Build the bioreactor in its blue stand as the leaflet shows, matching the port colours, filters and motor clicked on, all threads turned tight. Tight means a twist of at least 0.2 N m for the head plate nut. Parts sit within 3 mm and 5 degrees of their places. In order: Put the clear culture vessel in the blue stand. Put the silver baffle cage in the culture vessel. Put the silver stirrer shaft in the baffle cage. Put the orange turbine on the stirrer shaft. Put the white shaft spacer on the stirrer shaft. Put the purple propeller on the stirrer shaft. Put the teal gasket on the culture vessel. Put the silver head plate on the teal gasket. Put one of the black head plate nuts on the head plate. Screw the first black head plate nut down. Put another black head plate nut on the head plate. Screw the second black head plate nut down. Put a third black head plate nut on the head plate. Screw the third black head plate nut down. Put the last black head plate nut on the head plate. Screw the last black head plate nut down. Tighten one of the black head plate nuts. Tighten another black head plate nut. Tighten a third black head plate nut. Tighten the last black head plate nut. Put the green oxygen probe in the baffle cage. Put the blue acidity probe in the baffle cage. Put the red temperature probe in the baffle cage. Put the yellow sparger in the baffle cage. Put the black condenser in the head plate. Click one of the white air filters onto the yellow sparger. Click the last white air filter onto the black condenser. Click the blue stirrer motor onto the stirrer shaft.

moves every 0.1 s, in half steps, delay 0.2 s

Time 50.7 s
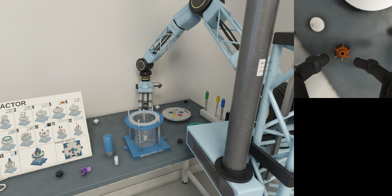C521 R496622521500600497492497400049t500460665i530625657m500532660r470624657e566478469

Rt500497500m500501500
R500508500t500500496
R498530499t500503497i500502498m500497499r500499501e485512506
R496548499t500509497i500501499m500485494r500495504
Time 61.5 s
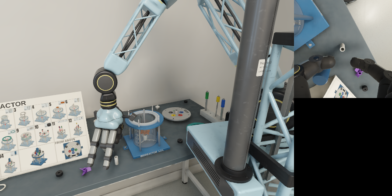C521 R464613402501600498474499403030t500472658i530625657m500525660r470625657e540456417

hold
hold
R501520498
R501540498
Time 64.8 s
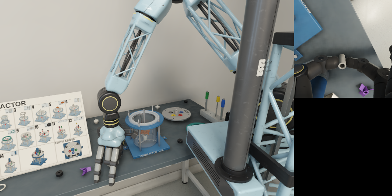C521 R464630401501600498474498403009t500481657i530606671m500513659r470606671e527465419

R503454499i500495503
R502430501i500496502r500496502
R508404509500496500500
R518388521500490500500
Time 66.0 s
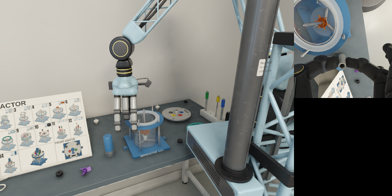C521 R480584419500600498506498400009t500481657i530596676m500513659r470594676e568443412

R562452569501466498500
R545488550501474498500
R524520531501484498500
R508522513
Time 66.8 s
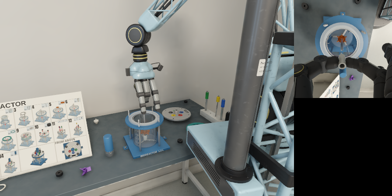C521 R494576435502600498535497406009t500481657i530595677m500513659r470594676e581439406

R504514501498500499500
R506526502496500501500
R505532504
R503526503
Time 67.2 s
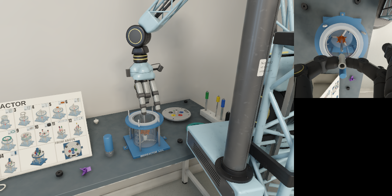C521 R494578436502600497535497406009t500481657i530595677m500513659r470594676e581440407

R502520501
R500516500
R500510500
hold
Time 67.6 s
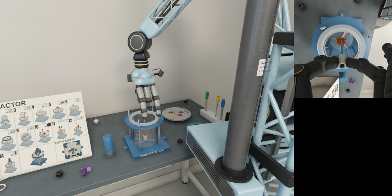C521 R495584436502600496535496406009t500481657i530595677m500513659r470594676e579441412

hold
hold
R501514498
R501530498
R500548500
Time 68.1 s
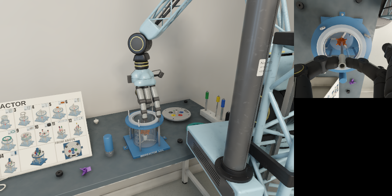C521 R495584436501600496535496406009t500481657i530595677m500513659r470594676e579441413

R499552502
R500548500
R500536500e479510518
R500518500
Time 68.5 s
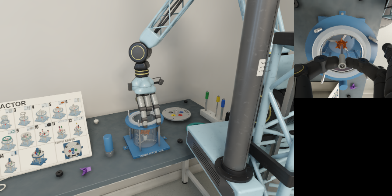C521 R495594436502600496535495406009t500481657i530595677m500513659r470594676e575444419

R501506498
hold
R502500501
hold
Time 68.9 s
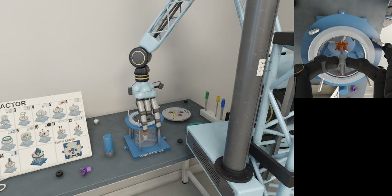C521 R495598436502600496535496406009t500481657i530595677m500513659r470594676e572445421

hold
Rt500502499m500496498
Rt500501500m500499500
Rt500499500m500501500
Rt500499500
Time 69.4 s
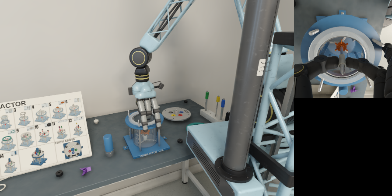C521 R495598436502600496535496406009t500481657i530595677m500514660r470594676e572445421

Rt500498500m500501500
Ri500502499m500501500r500502499
Rt500494500i500504498m500506500r500504498
Rt500493500i500516491m500508500r500514493
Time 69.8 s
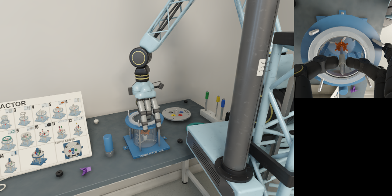C521 R495598436502600496535496406013t500479658i530595677m500515660r470594676e572445421

Rt500495500i500522487r500522487
Rt500498500i500522486r500520488
Ri500514490r500513491
Ri500507494r500509493
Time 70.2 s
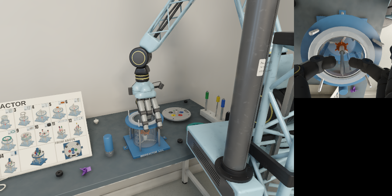C521 R495598436502600496535496406026t500474657i530612667m500522660r470610667e572445421

Ri500505496r500507494
Ri500504496
hold
Rr500502499
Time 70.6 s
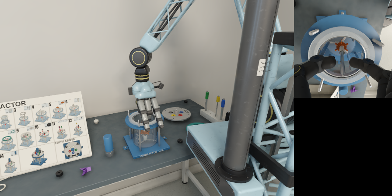C521 R495598436502600496535496406027t500473657i530622660m500523660r470622659e572445421

hold
R500484500
R500458500
R494432494500498500500
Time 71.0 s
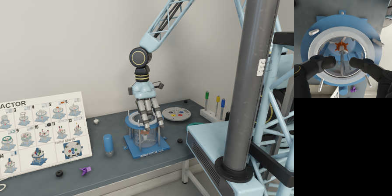C521 R495598436502600496535496406027t500474657i530624657m500523660r470625656e572445421

R482416486500492500500
R456436469500484500500
R426482449500474500500
R407526436500466500500
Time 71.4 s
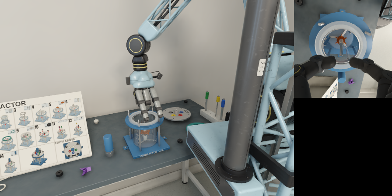C521 R492584434501600496538496408027t500474657i530624657m500523660r470625657e577442414

R404548433500464500500
R409554432500466500500
R409558432500466500500
R408562434499468502500
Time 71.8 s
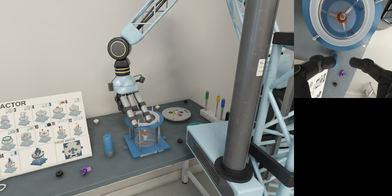C521 R475588422503600497558496419027t500474657i530624657m500523660r470625657e566447421

R410560435501466503500
R412558435501466503500e398558509
R410560435501466503500
R411564437501468504500
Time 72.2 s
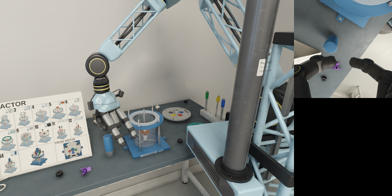C521 R456600408504600498576496435027t500474657i530624657m500523660r470625657e545458430

R414568440501470504500
R428568449499474502500
R449564462499480502500
R473546481
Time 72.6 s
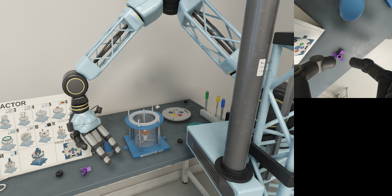C521 R438614396503600499588496453027t500474657i530624657m500523660r470625657e524472430

R492522493501496504500
hold
hold
R501498503500500500500
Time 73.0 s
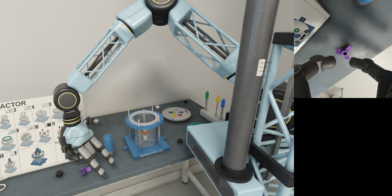C521 R433622392503600499591497459027t500474657i530624657m500523660r470625657e514481429

hold
Rt500497501m500504500
Rt500494501m500507500
Rt500491501m500510500
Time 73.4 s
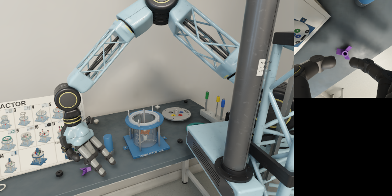C521 R433622392502600499591497459027t500474657i530624657m500523660r470625657e515481429

Rt500493500
hold
hold
hold
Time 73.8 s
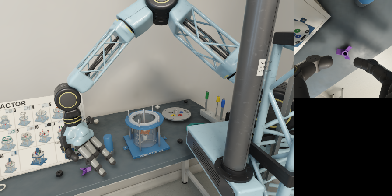C521 R433622392502600499591497459043t500466658i530624657m500533660r470625657e515481429

Rt500499500
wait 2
R501526498500506500500
R501552496500510500500
R501560496500508500500
R503544499
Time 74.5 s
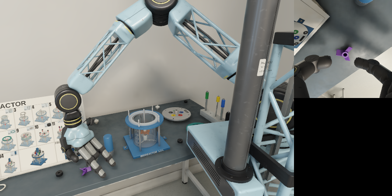C521 R433625392503600499590497457046t500465658i530624657m500534660r470625657e514481429

R502522501
hold
hold
hold
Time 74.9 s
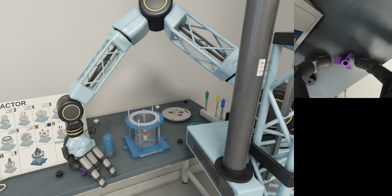C521 R433633392502600499589497455046t500465658i530624657m500534660r470625657e510486429

Rt500502500m500496500
Rt500503500m500495500
Rm500495500
Rt500506500m500495500
Rm500495500
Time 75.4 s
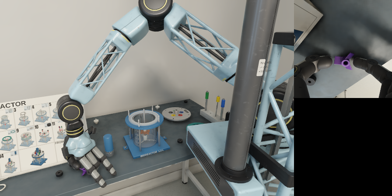C521 R433633392502600499589497455041t500466658i530624657m500530660r470625657e510486429

Rt500505500m500495500
Rm500495500
Rt500503500m500495500
Rt500499500i500500501m500498499
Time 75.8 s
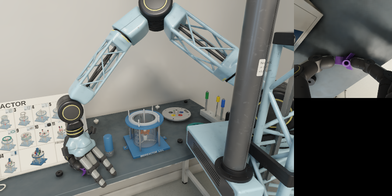C521 R433633392502600499589497455031t500471658i530624657m500525660r470625657e510486429

Rt500500499i500495505m500496498r500496503
Rt500501498i500493506r500493506
Rt500504498i500491507m500495498r500492507
Ri500493506r500492506
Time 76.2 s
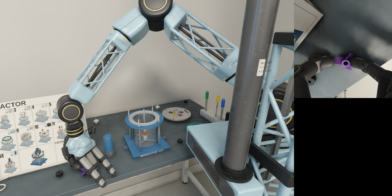C521 R433633392502600499589497455029t500471658i530623659m500523660r470622659e510486429

Ri500492506r500492506
Ri500492506
R500498500i500494504r500493504
R500496500r500494504
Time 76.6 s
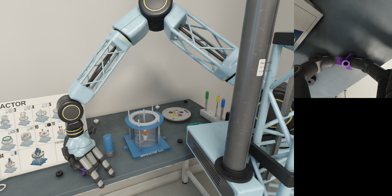C521 R433633392502600499589497455028t500472657i530615665m500523660r470613666e510486429

R500492500i500495503r500494504
R500484500i500494504r500494503
R505466504500502500500i500494504r500496502
R512442508500504500500i500494503
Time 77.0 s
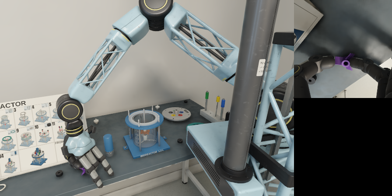C521 R433632392503600499589497455028t500472657i530610668m500523660r470606671e510486429

R529418522499510502500i500497502r500497501
R551406538501518503500
R569404554501524503500i500497501
R579410562502528501500i500499500
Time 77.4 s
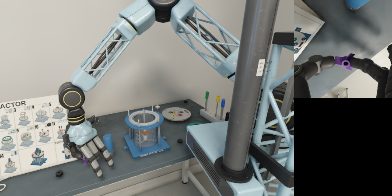C521 R437619395502600499587498451028t500472657i530604672m500523660r470601673e517478429

R585418568502532501500
R589424569502532501500i500498501
R591426570502532501500
R590428572502534501500
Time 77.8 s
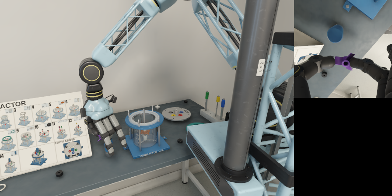C521 R453601407499600500575501434028t500472657i530603672m500523660r470600673e539461428

R590428572503534499500
R593428570503534499500e601446434
R593430570503534499500e594452424
R594432573503534499500e586460419
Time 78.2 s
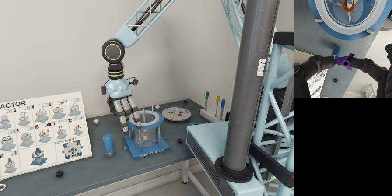C521 R472586421499600502558503418028t500472657i530600674m500523660r470600673e562448420

R580458564503528499500
R555500545503520499500
R528522524501510498500
R510518509
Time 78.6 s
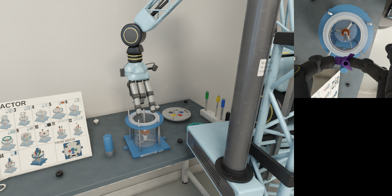C521 R489576435499600504539504408028t500472657i530600674m500523660r470600673e579439405

hold
hold
hold
R511512506498502499500
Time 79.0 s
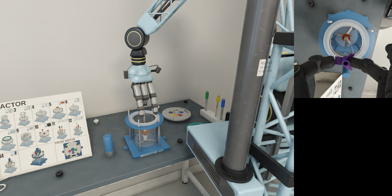C521 R491579436499600504536504407028t500472657i530600674m500523660r470600673e579440406

R518526508496502499500
R518532508496500499500
R513528506496498499500
R508524502
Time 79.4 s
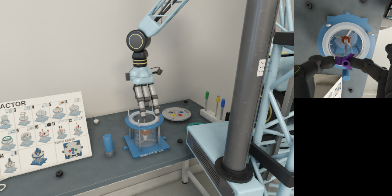C521 R493582438500600503535502407028t500472657i530600674m500523660r470600673e579440407

R504518501
R500510500
hold
hold
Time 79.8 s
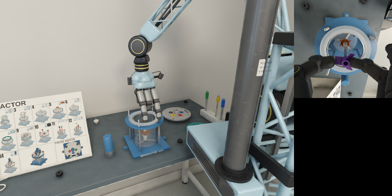C521 R494587438501600501536501407028t500472657i530600674m500523660r470600673e578441411

hold
R501512498497500501500
R501524498
R502536501497502501500
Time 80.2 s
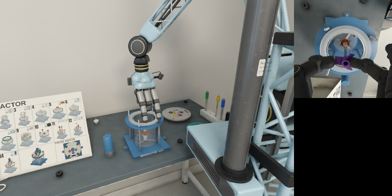C521 R494587438500600501536501407028t500472657i530600674m500523660r470600673e577441412

R500540500
R501538498
R500528500
R502514501
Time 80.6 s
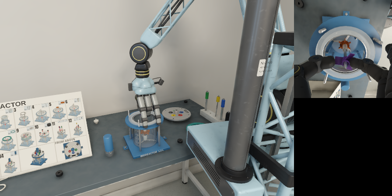C521 R494594438500600500535500407028t500472657i530600674m500523660r470600673e575443417

hold
R500500500
hold
Rt500502499m500496499
Rt500501500m500499500
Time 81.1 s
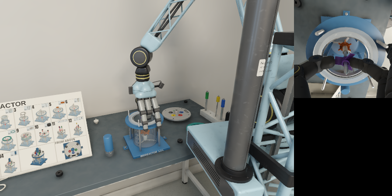C521 R495597438500600500535500406028t500472657i530600674m500523660r470600673e573444419

Rt500499500m500501500
hold
Rt500499500
Rt500498500m500501500
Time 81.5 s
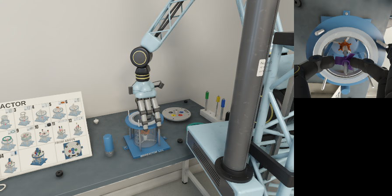C521 R495597438500600500535500406030t500471658i530600674m500524660r470600673e573444419

Rt500496500m500503500
Rt500492500i500508495m500509500r500508496
Rt500494500i500516490m500508500r500514492
Rt500497500i500518488m500505500r500516490
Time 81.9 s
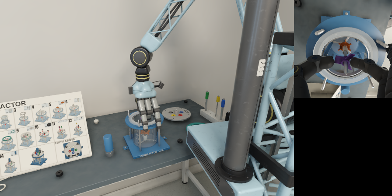C521 R495597438500600500535500406034t500469658i530600674m500526660r470600673e573444419

Ri500516489r500515489
Ri500510492r500512491
Ri500506495
Rt500501501i500503497r500504496
